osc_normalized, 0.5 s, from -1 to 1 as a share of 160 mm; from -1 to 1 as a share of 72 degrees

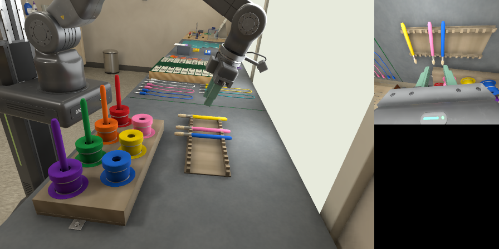R 578 -4 146, -35 6 -93, 28 -95 -16, 34. Camera 693 -635 382, -23 86 -46, 95 30 7

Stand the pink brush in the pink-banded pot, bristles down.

[0.161, 0.252, -0.385, -0.048, 0.128, -0.005, 0.38]
